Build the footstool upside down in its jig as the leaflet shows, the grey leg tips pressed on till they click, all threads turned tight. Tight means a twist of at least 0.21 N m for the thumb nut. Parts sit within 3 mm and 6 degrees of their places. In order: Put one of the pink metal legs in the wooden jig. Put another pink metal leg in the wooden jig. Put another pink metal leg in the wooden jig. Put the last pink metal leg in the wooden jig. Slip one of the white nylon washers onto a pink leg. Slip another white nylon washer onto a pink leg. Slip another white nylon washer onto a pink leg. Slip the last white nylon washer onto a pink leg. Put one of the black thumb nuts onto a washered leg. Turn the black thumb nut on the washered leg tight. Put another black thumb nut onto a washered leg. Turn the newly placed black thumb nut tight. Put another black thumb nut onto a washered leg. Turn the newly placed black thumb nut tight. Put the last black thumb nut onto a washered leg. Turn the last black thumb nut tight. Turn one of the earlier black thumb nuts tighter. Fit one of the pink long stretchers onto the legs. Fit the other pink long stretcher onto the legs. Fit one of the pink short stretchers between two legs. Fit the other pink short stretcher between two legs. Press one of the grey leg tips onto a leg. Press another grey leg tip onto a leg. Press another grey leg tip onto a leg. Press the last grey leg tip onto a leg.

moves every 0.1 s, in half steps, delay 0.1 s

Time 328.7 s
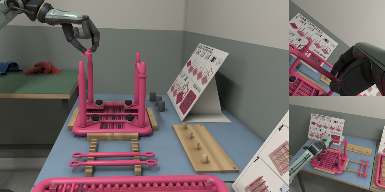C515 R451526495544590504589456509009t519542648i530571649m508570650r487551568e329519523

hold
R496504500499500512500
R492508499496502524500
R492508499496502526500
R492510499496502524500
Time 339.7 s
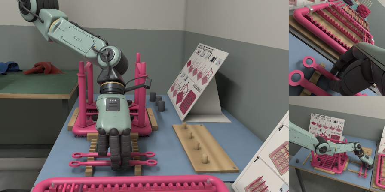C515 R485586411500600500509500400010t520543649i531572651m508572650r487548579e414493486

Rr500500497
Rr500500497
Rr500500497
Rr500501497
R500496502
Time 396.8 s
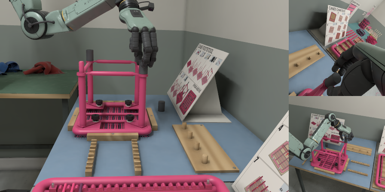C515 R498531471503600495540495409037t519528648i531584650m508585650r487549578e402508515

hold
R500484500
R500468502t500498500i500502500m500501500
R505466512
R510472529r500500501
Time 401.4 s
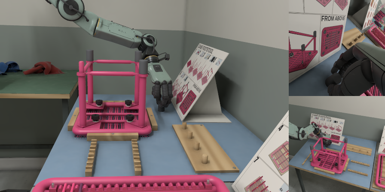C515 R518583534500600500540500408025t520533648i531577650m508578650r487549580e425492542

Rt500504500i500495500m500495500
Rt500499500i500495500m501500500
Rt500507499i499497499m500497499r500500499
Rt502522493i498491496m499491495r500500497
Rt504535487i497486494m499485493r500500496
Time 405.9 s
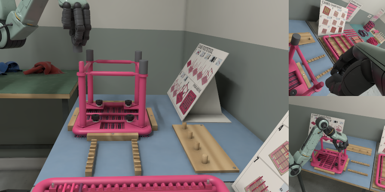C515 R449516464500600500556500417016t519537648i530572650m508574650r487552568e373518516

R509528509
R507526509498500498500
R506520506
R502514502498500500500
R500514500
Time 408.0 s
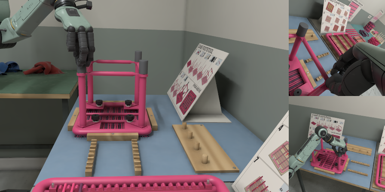C515 R451532466502600497556496417016t518537648i530572649m507574649r487552568e362519522

R500496500
R500494500
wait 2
Rt503519494i499491497m500490496
Rt499500500i500499500m500499500
Rt500499500i500501500m500501500
hold
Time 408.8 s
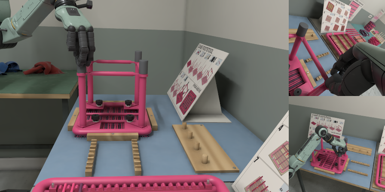C515 R451532466501600497556497417018t518536648i531572650m507575650r487552568e363519522

R498498502t500500499i500501499m500501499
Ri500501500
Rt500496500i499505500m500504500r500500501
Rt501492501i499510500m500509500r500498505
Rt501494501i500511500m501508500r500499506
Ri501506500m501504500r500499506
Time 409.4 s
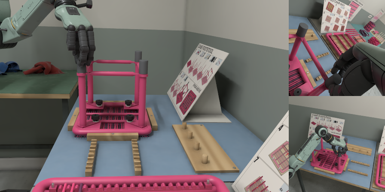C515 R451531466501600497556497417029t518531648i530579650m507580650r487552569e363519522

Rt501500500i501501500m501500500r500499506
Rr500498505
Rr500498504
Ri500499500
hold
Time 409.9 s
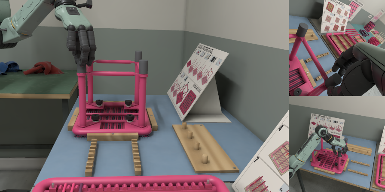C515 R451531466501600497556497417036t519528648i531584650m508584650r487549579e363519522

Rr500500501
hold
R500492500
R500476500
R498468496t500496500i500504500m500504500
R491468487t500492500i500508500m500508500
R480464475502500500500t500489500i500511500m500511500
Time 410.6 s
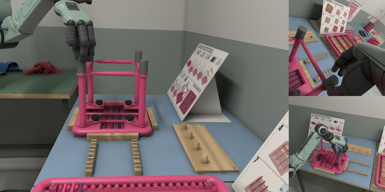C515 R451527466501600497556497417037t519528648i531584650m508585650r487549580e365519521

R467458460t500488500i500511500m500511500
R459458445502500502500t500490500i500510500m500510500
R460462437504500502500m500506500
R466470444
R471480458
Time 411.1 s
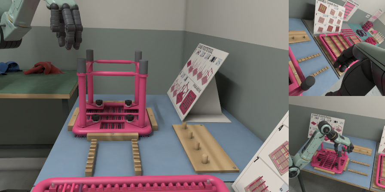C515 R442517454501600500556499417068t519513648i531600650m508600650r487549580e370518515

R481490477500500504500
R492496493
hold
hold
hold
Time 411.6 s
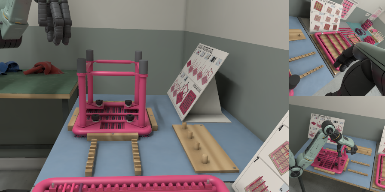C515 R438514448499600500556500417069t519512648i531601650m508601650r487549580e372517511

hold
hold
R500500500
hold
hold
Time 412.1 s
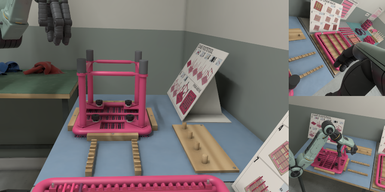C515 R438514448499600500556500417069t519512648i531601650m508601650r487549580e372517511

hold
hold
hold
hold
hold
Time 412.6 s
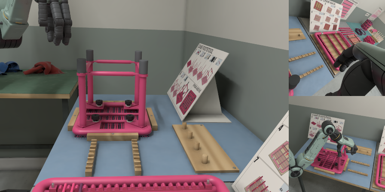C515 R438514448499600500556500417069t519512648i531601650m508601650r487549580e372517511

done
